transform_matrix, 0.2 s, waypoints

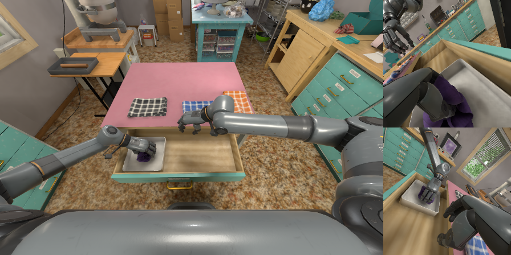R 468 14 190, 5 12 -99, 30 95 13, 39, tips 17 19 123, 26 74 125, 6 75 125, -15 75 121. L 413 243 33, -1 -13 -99, -1 99 -13, 32, tips 17 -22 124, 26 -71 124, 6 -71 125, -15 -71 121. Base. Head 0 54. Camera 123 0 696, 58 0 -81, 0 -100 0
right matrix: -0.954 0.295 0.047 0.468 0.299 0.947 0.121 0.014 -0.009 0.130 -0.991 0.190; gripper: 0.039; thumb: 0.017 0.019 0.123; index: 0.026 0.074 0.125; middle: 0.006 0.075 0.125; ring: -0.015 0.075 0.121
left matrix: -1.000 -0.013 -0.012 0.413 -0.011 0.991 -0.132 0.243 0.014 -0.132 -0.991 0.033; gripper: 0.032; thumb: 0.017 -0.022 0.124; index: 0.026 -0.071 0.124; middle: 0.006 -0.071 0.125; ring: -0.015 -0.071 0.121
base: 0.000 0.000 0.000
head: -0.001 0.949

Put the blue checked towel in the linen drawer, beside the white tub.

right matrix: -0.952 0.301 0.049 0.468 0.304 0.945 0.121 0.015 -0.009 0.130 -0.991 0.191; gripper: 0.038; middle: 0.006 0.074 0.125; ring: -0.015 0.074 0.121
left matrix: -1.000 -0.009 -0.013 0.413 -0.008 0.993 -0.119 0.247 0.014 -0.119 -0.993 0.034; gripper: 0.044; thumb: 0.017 -0.015 0.124; index: 0.026 -0.078 0.124; middle: 0.006 -0.078 0.125; ring: -0.015 -0.078 0.121
head: -0.001 0.946
